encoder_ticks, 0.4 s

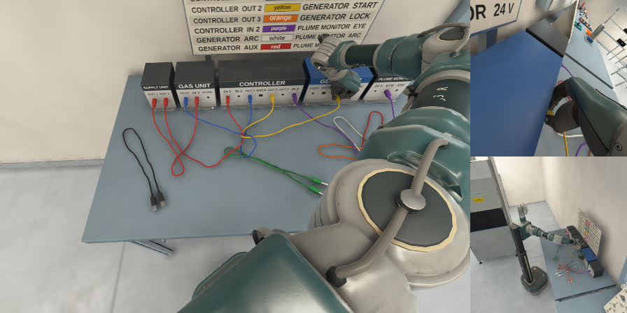R joints 83 82 -117 72 -120 74 -50, 342 -699 861, 4 -9 -99, -57 -82 5, 8, tips 6 34 124, 24 57 126, 6 58 125, -10 43 56, -22 42 51. Torso joints 736. Base. Head -37 60. Camera 102 -46 1440, 39 -30 -87, -61 -79 0
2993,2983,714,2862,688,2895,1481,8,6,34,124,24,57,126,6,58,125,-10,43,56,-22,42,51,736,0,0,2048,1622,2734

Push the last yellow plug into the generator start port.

2991,2972,716,2845,692,2886,1473,0,16,57,116,21,45,121,6,48,120,-10,43,56,-21,42,51,736,0,0,2048,1623,2733
